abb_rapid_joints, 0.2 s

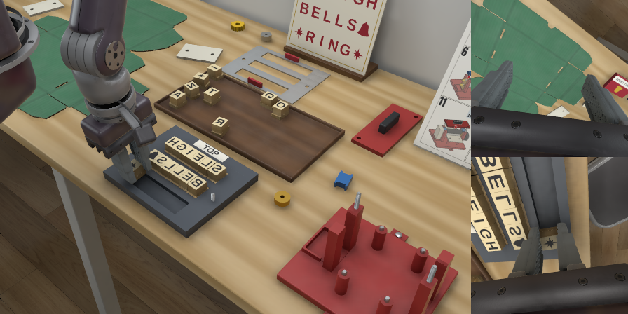R joints 7 48 49 113 4 -36 -77, 253 -222 839, 11 -6 -99, -91 40 -12, 23. L joints 1 22 33 89 0 37 -1, 459 199 1052, 0 0 -100, 0 100 0, 94. Torso joints 838. Base. Camera -277 -563 1396, 71 23 -66, 30 -95 -1
T_ROB_R: MoveAbsJ [6.9,48.2,48.6,112.9,4.3,-36.4,-76.6], vmax, fine, tool0;
T_ROB_R: g_MoveTo 22.9;
T_ROB_L: MoveAbsJ [1.4,21.5,33.1,88.6,-0.1,36.7,-1.4], vmax, fine, tool0;
T_ROB_L: g_MoveTo 94.0;
Set_torso [838.1];
Set_base [0.0,0.0,0.0];

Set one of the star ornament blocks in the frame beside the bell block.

T_ROB_R: MoveAbsJ [7.2,48.5,47.6,112.5,3.9,-33.8,-76.2], vmax, fine, tool0;
T_ROB_R: g_MoveTo 0.0;
Set_base [-0.1,-0.1,0.0];
